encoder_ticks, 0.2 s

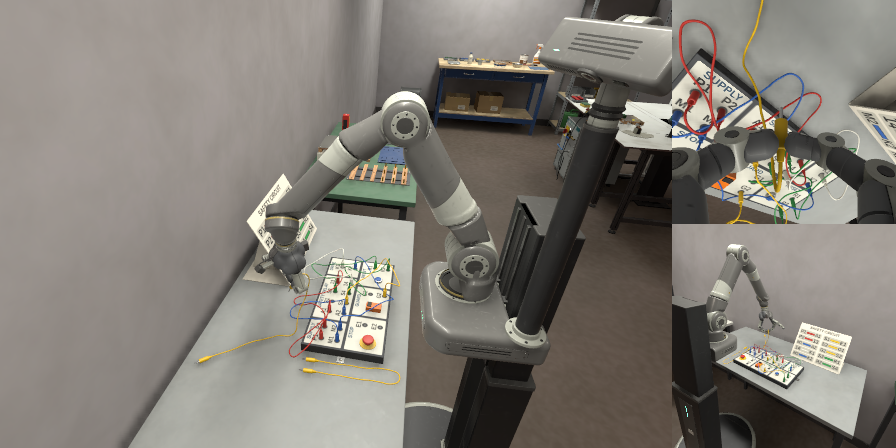R joints 0 26 2 114 -37 50 55, 545 -63 1048, -1 -26 -97, 65 -73 19, 4, tips 0 -17 159, 30 126 155, 0 11 161, -30 126 155. Torso joints 875. Base. Camera 303 886 1844, 10 -85 -51, -99 -13 2
2053,2343,2068,3347,1630,2620,2673,4,0,-17,159,30,126,155,0,11,161,-30,126,155,875,0,0,2048

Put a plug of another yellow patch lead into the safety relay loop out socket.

2047,2365,2039,3348,1574,2704,2621,0,0,-5,151,30,126,155,0,-7,150,-30,126,155,875,0,0,2048
